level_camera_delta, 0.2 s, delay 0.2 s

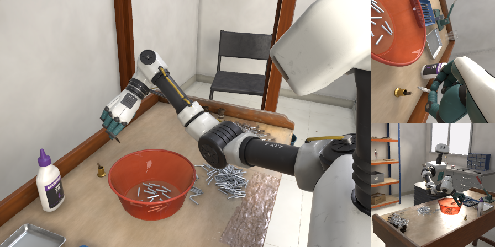R -202 473 780, -53 85 0, -14 -9 -99, 0, tips 18 38 106, 19 52 108, 7 44 68, -10 41 61, -21 40 55. Camera 600, 1 48 88, 100 -3 0

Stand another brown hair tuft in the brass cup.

R452535485507487509500t500503498i501496498m500500500r500501499l501500500
